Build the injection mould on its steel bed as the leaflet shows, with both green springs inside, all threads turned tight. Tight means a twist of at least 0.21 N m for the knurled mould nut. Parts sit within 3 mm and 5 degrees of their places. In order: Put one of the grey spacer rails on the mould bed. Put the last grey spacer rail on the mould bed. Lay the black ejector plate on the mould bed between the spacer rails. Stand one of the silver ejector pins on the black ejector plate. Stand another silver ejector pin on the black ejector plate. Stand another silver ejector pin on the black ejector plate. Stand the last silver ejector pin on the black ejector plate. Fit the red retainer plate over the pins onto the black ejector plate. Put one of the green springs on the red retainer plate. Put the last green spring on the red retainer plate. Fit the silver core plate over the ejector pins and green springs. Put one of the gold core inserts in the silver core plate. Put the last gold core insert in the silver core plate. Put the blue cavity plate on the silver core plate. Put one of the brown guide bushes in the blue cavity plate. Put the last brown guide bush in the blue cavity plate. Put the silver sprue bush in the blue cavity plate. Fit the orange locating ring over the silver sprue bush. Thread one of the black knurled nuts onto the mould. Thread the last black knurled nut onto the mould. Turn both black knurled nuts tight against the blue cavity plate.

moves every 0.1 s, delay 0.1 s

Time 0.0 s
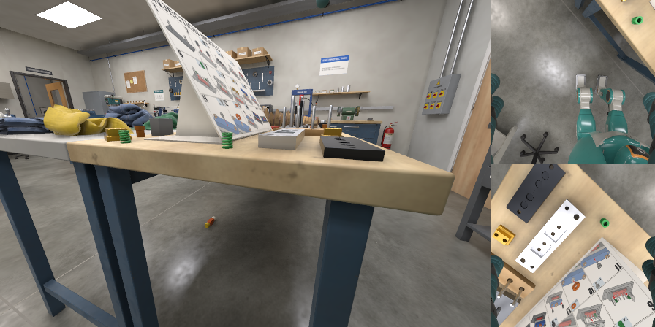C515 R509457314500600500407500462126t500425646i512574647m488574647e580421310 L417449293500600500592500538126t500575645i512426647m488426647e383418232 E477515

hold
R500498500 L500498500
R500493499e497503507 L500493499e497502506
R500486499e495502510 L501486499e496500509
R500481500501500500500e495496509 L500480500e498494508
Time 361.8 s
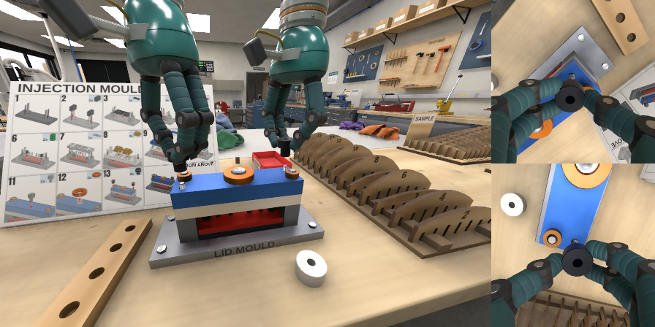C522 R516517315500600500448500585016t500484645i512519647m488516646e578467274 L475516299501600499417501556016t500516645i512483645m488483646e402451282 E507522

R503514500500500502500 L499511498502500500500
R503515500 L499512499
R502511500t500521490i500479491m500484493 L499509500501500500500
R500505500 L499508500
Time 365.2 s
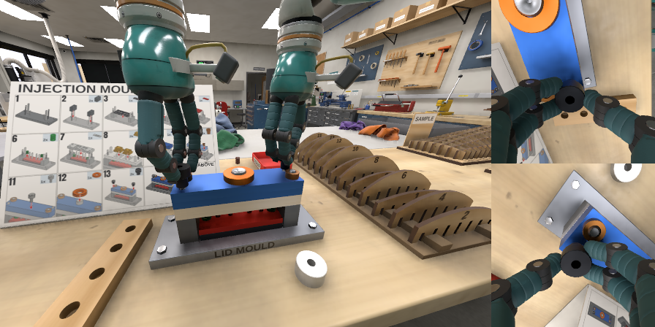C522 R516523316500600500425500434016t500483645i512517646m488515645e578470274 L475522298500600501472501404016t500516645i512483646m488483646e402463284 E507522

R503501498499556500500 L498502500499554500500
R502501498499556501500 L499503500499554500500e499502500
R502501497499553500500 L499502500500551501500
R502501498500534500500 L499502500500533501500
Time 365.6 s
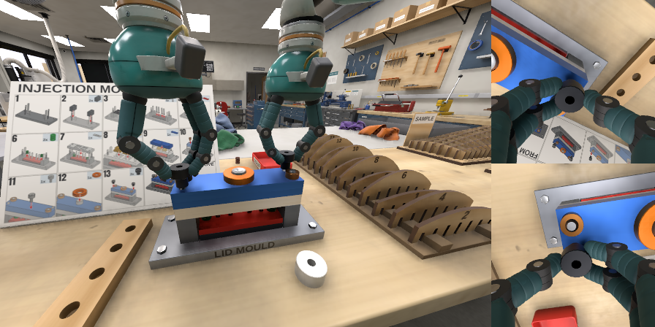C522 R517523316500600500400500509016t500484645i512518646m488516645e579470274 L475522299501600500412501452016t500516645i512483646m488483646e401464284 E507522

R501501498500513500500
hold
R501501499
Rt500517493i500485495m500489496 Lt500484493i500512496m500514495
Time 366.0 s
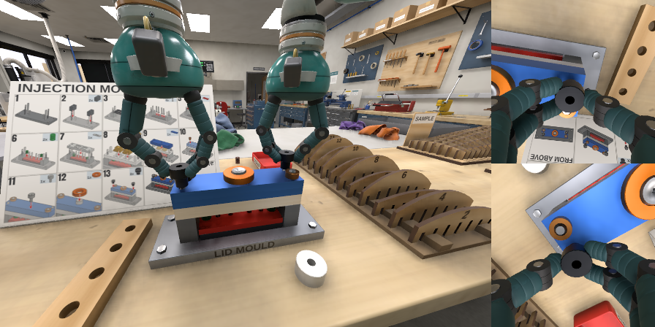C522 R517523315500600500404499529016t500484645i512518646m488516645e579470274 L475522299500600501405500470016t500516645i512483646m488483646e401464284 E507522

Rt500506498i500495499m500496499 Lt500494498i500504499m500505499
R501501499500498500500t500499500i500501500m500501500 L500503499500498500500t500501500i500499500m500499500
R501501499500492500500t500498500i500502500m500502500 L500503499500492500500t500502500i500498500m500498500
R501501499500484499500t500497500i500502500m500503500 L500502499499484500500t500503500i500497500m500497500
R500501499500468499500t500497500i500502500 L500501499500468500500t500503500i500497500m500497500
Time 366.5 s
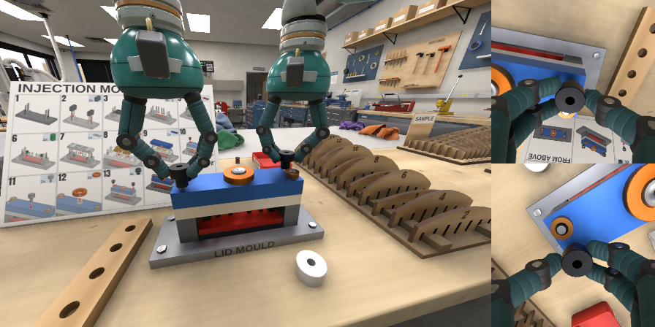C522 R517523315499600500402499522021t500482645i512521646m488518646e579470274 L475522299500600500407501462021t500518645i512481646m488481647e401464284 E507522

R500500500500453499500 L500500500500453500500t500503500i500497500
R499500500500445500500 L500499500500446500500e501495500
R499500500500444500500i500499500m500500499 L501499499500445500500i500501500
R499500500501444500500 L501500499500444500500t500502500i500501500m500499500
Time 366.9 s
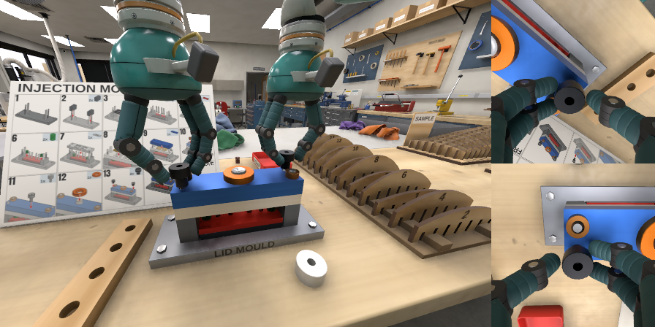C522 R517523315500600500411500455025t500479645i512522646m488521646e579470274 L475522299500600500452500412026t500521645i512478646m488478647e402463284 E507522

R499500500501445499500 L501500500500445500500i500500501
R499500500501445499500m500499500 L501500501500445500500
R499500500500445500500t500498500m500500501 L501500500501445500500i500499500e501494500
R499500500500445500500 L501500500501445500500
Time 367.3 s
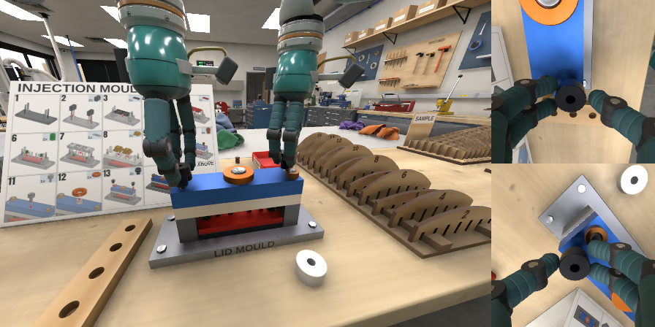C522 R516523315500600500473500404025t500479645i512521646m488521645e579470274 L475522298500600500533500405028t500523645i512478647m488478647e402461284 E507522

R499499500501445500500 L501500501500444499500
R499500500501444500500t500499500i500501500m500501500 L500500501500444499500
R499500500501445499500 L500500501500445500500
R499500499500445499500m500501500 L500500501501445500500e502494500
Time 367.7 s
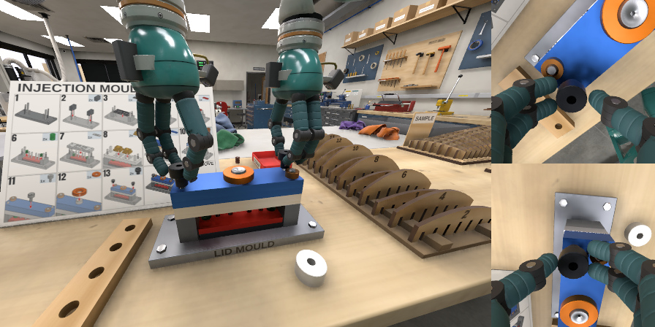C522 R516523315500600500552500415027t500477645i512521646m488521646e578469274 L475522299500600500592500460029t500523645i512478646m488478647e402460284 E507522

R499500499500445500500 L500500501501445500500
R500500499500444500500 L500500500500444500500
R500500499501445500500 L500500500500445500500
R500500499501445500500 L499500500500445500500e500495499
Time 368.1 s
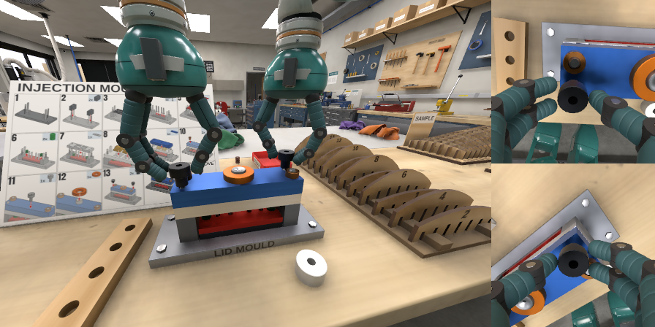C522 R516522315500600500598500480028t500477645i512522646m488522646e578469274 L476521299500600500592500539029t500523645i512478646m488478647e402458284 E507522

R500501500501444500500 L499500500500444499500
R501501500501445500500 L499500501501445499500
R501501499500445499500 L499501500500445500500
R501500499500445499500 L499501500500445500500e501494499
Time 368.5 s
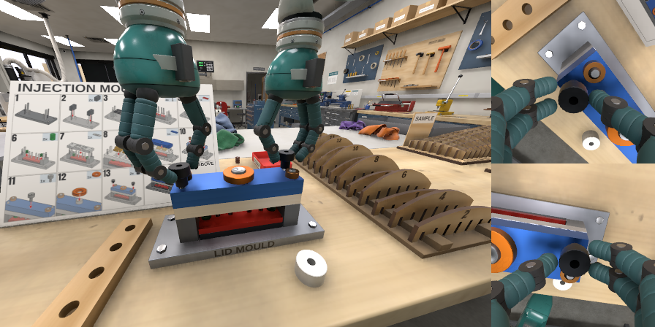C522 R516523315500600500581500558028t500477645i512522646m488522646e579469274 L475522299500600501534499594029t500523645i512478646m488478647e402457284 E507522

R500500500500444500500 L499500500500444500500
R501500500501445500500 L500499500500445500500
R501500500501444500500 L500501500500444500500
R501500501501445500500 L500500499500445500500
